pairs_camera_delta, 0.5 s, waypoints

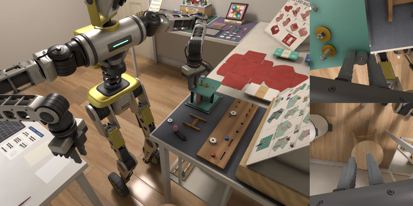R -241 171 634, 8 76 65, 26 -64 72, 20. L 192 -87 994, 7 76 64, -87 37 -34, 24. Base. Camera 715, -8 -76 -65

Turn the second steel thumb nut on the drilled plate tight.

R: position x=+0 y=+0 z=+0 | L: position x=+0 y=+0 z=+0 rotation rx=+1.2 ry=+11.6 rz=+9.3 grip=-24 | base forward=+0 left=+0 turn_left=+0.0
